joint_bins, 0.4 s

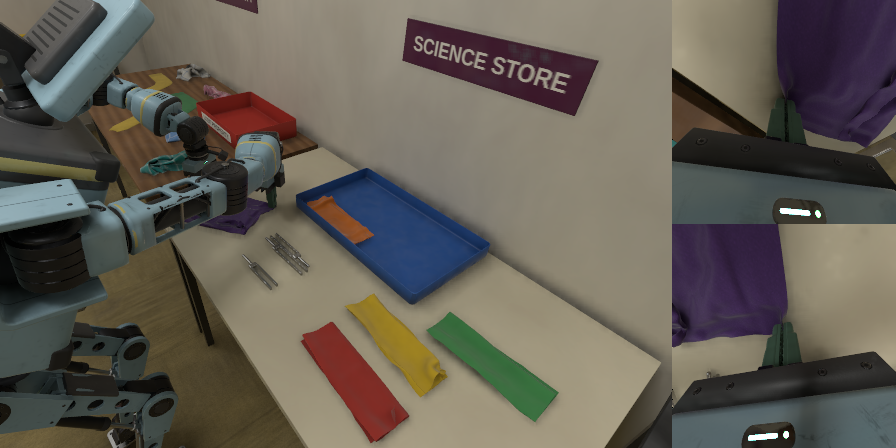R joints 110 -9 -90 37 82 -83 -72, 620 29 17, 0 -1 -100, 88 48 -1, 2. L joints 126 46 -115 105 90 -69 -3, 492 240 17, -2 -1 -100, -88 -48 2, 2. Torso joints 372. Base. Camera 105 -842 714, 53 58 -62, 75 -66 2

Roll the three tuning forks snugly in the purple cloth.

137 155 137 185 130 116 161 7 141 135 136 141 134 115 125 7 128 128 128 128
